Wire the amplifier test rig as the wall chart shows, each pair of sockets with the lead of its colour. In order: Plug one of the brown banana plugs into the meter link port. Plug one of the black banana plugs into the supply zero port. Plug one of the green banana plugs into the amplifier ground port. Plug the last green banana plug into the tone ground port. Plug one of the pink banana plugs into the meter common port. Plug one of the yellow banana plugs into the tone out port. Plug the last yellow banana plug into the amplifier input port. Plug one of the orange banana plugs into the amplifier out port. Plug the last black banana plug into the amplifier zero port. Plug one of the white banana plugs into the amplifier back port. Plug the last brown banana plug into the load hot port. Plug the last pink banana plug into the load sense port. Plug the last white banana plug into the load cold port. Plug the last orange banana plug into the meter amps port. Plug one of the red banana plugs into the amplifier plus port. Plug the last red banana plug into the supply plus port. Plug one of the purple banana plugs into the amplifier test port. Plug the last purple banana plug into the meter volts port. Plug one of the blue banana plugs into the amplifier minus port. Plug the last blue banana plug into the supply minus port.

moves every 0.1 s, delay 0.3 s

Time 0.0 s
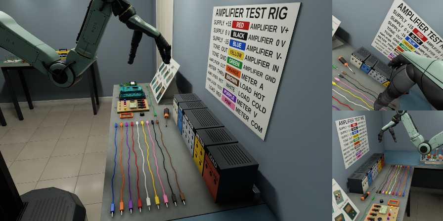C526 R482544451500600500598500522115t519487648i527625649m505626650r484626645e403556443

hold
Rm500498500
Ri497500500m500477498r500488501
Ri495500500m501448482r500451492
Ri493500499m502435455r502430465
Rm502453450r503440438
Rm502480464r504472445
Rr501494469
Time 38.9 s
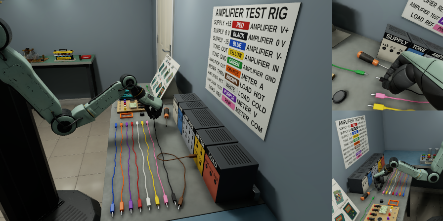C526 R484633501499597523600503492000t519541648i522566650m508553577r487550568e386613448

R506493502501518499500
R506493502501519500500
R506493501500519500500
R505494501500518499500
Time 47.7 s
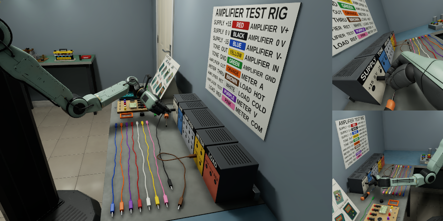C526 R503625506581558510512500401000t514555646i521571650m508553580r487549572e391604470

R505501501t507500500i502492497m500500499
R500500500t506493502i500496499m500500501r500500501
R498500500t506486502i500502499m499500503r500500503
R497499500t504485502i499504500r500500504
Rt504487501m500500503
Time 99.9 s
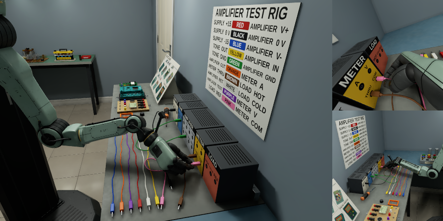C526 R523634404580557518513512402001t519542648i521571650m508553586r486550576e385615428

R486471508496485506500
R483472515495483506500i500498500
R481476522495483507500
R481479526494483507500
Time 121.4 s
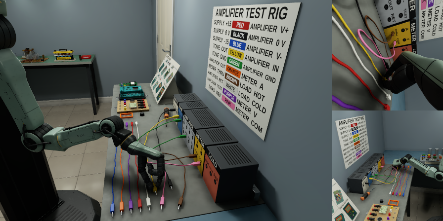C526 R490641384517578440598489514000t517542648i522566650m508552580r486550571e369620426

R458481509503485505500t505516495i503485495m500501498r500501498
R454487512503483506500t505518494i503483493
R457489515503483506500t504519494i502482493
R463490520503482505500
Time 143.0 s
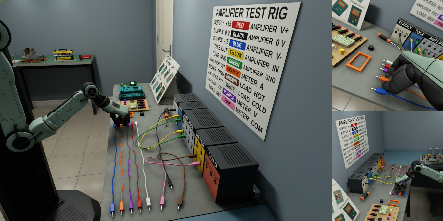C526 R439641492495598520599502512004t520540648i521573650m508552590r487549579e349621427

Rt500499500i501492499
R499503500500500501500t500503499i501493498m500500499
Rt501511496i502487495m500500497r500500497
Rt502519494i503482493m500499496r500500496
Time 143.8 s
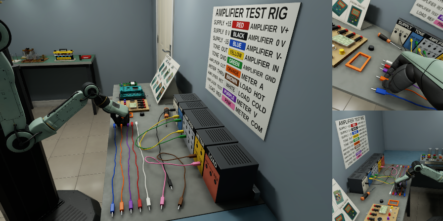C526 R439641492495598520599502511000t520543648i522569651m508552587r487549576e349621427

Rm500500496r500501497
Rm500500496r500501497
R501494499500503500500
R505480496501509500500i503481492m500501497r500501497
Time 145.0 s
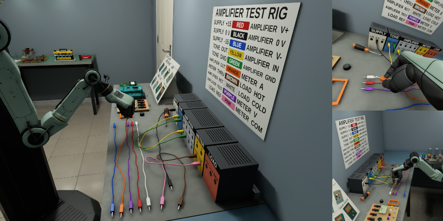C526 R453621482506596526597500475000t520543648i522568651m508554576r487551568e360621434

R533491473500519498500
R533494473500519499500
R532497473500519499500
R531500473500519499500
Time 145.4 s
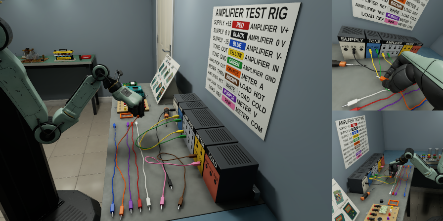C526 R468615470516596525586499449000t520544648i522568651m508554576r487551568e371619439

R530503474500519499500
R529505474500519499500
R529508475500519500500
R529511477500518500500
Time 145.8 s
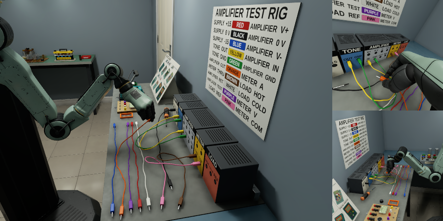C526 R482614458523595520568499426000t520544648i522568651m508554576r487551568e382616441

R528514479500519500500
R528518481501519500500
R528521484501518500500
R528524487500518500500
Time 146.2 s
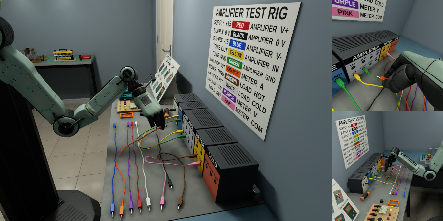C526 R495618447527595513544500410000t520544648i522568651m508554576r487551568e392612442

R525524492500516499500
R520522498500512499500
R512515501500507499500
R505506501500503500500
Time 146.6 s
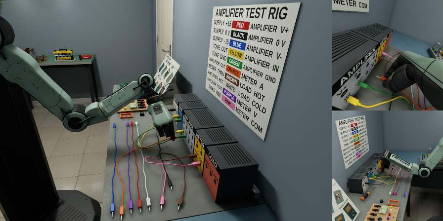C526 R508628440530595506517501402000t520544648i522568651m508554576r487551568e403606444

Rt503516495i503484494
Rt503510497i502490497m500501499r500501499
Rt502508498i501492497
hold
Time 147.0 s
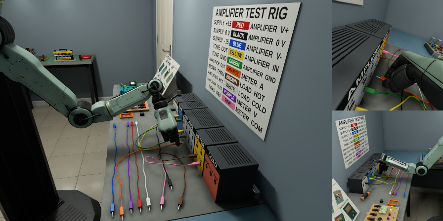C526 R512633440531595503508501400000t520544648i522568651m508554576r487551568e408603445

hold
hold
R505500501500497500500
R509500502500495500500
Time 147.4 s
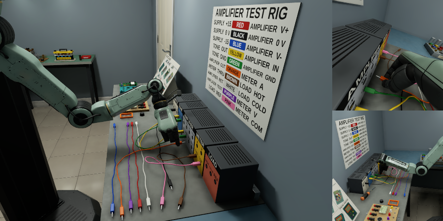C526 R512633440531595504508501400000t520543648i521569650m508555575r487552567e408602445

R510500502
R508500501500499500500
R507499501499499500500
R506499501
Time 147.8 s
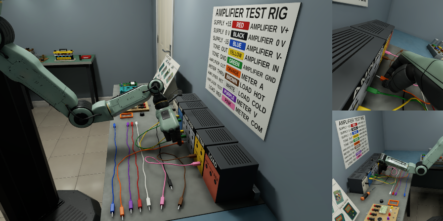C526 R515633440530595505512501401000t520543649i521569650m508555575r487552567e409602445

R504499501500500500500
hold
Rt503511497i502489497
Rt503513496i502487496r500499501
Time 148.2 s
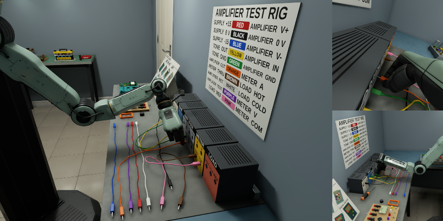C526 R518633441530595504513500401000t519543648i521569650m508555575r487552567e412600446

R502500501t504515495i503484495
R504499501499500503500t504517494i503482494
R507498502499500507500t504519493i503481493
R508498502499500506500
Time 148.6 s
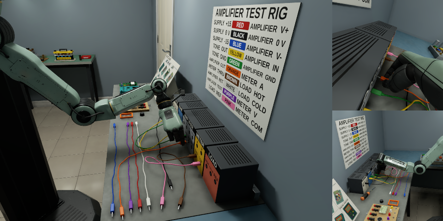C526 R518633441530595504513501401000t519544648i521569651m508555575r487552567e412600446

R507498501499500504500t505518494
R504500500
R504501501
R505501502
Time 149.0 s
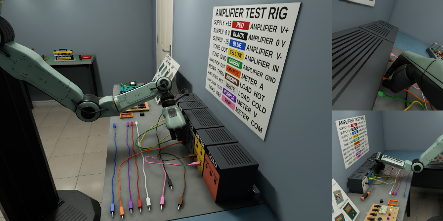C526 R519632441522597503513500401000t519545648i521569651m508555575r487551568e417596447

R505500503
R505500502
R505500501t504513496i502485495
R503500500502500493500t502504499i501495499
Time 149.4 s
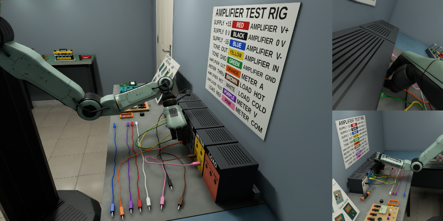C526 R520632441521598502513500401000t518544648i521569651m508555575r487551568e419594447

R501501500504501487500t500499500i500501500
R498502500505501484500
R496502499505501483500t501499500
R495502499505501484500i500500499
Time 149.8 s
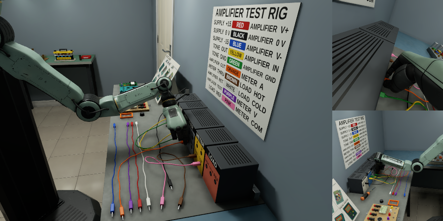C526 R520632441527596504512501401000t517544648i521570651m508555575r487551568e417595447

R494503499504501484500t501497500i500503500
R490505498504501484500t500496500i499504500
R485506497505501484500t501499501i500497500m500498514r500497512
R483506496505501484500t501499500i501493499
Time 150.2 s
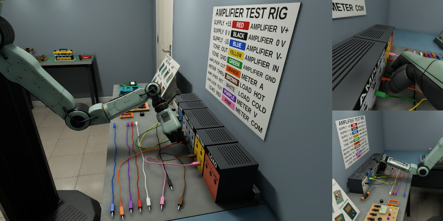C526 R520632441550586510511505401002t518542648i521571651m508555575r487551568e406605444

R484506497504501484500t501500500i501492499
R489506498504501484500i501493500
R495504499504501485500
R498502500503501490500i501494499
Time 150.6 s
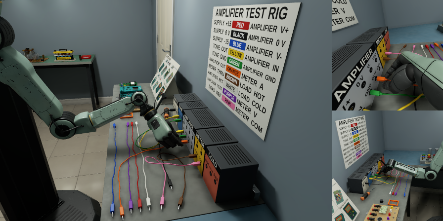C526 R515634440569571515512510401002t519540649i522569650m508552588r487548578e390613440

Ri500497499
Rt501507498i502491497m500500499r500500499
Rt500501500i500498499m500500501r500500501
Rt500503501i501495499
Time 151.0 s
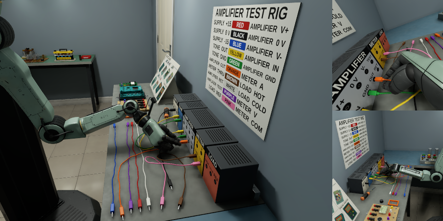C526 R513635440581557517512512402000t519539648i522564651m508553589r487548580e379617437

Rt500502501i499500500r500500501
R500500500t500504500
Rt500506500
R501500500t500506500i500499500
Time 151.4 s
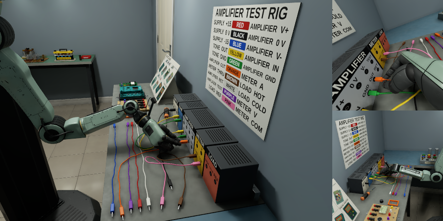C526 R513635440581557517512512401000t519542649i522563650m508552590r487548580e379617437

Rt500506500
Rt500507499
Rt500508499
R503499501t501508497i502491497m500500499r500500499
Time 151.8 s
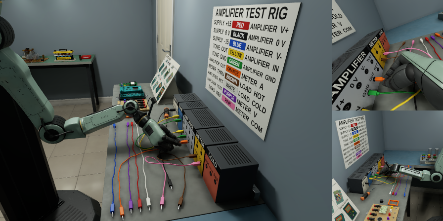C526 R513635440581557517512512402000t519545649i522565651m508553590r487548580e379617437

R505499501t502519493i504479493m500500496r500500497
R507500502t504528487i506468486r500500496
R509500502t504532485i506465483m500500496
R511499504m500500496r500500496
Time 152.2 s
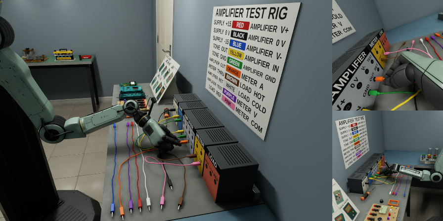C526 R513635440581557517512512401000t519549649i522566651m508553589r487548580e379617437

R511499505m500500496
R513500504t505530486m500500496r500500497
R513501501500499500500m500500496r500501497
R512501502m500500496r500501497
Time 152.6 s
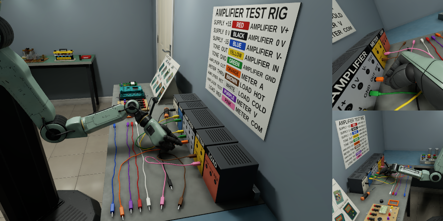C526 R514635440580557516512512401000t518552648i522563651m508553585r487548576e381616438

R512501504m500500496r500501497
Rr500501497
Rm500501498r500501497
Rr500501498
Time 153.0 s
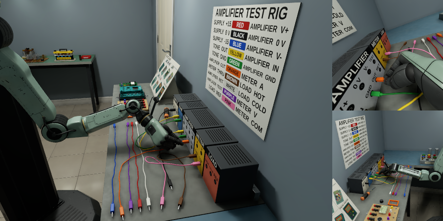C526 R516635440580557517512512401000t517552648i522563651m508553579r487549571e383616438

Rm500501499r500502499
R511501504
R506501502t505520491i505477489m500500503r500500502
R502500500t503501498i501497497m500500507r500499506
R500500499t502487501i498512501m500497510r500496509
R499500499t503485502i499512500m500498509r500497508
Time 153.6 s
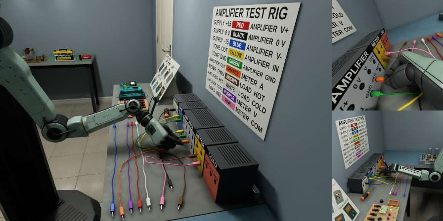C526 R515635440580557516512512401000t517552648i522563651m508554576r487552568e383616438

Rt503486501i499512500m500500507r500499506
R498497499t501494500i500504499m500500503
R495487496498496504500t500499500i500501500m500501502r500500502
R493477492497491507500i500499500
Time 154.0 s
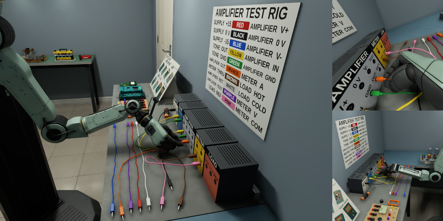C526 R515635440580557517513512402001t519542648i521572651m508551586r487548576e381616437

R492473488495489509500t500502500
R493474486493487511500
R495478485491487511500
R496482484491487511500
